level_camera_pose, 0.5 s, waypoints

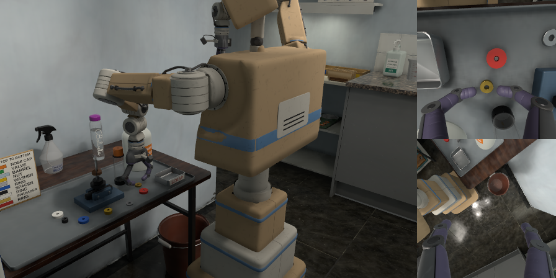R 54 244 1446, 0 100 0, -21 0 98, 126, tips 0 -74 146, 0 74 147. L -254 628 1174, 0 100 0, -64 0 -76, 32, tips 0 25 130, 0 -24 130. Base. Camera 645, 1 35 94, 100 -2 0
R514561612500600500479500598126t500500500i500500500 L437657544500600500436500424032t500500500i500500500 B500500500

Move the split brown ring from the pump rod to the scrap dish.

L436644543500600500436500424035t500501500i500498500
